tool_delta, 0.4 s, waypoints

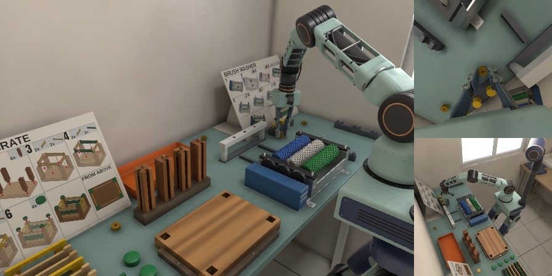R 314 622 1294, -1 100 0, -97 -1 -26, 24. Base. Camera 654, 0 45 89, 100 0 0

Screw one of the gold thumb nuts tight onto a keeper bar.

R511496412500500497476 B500500500
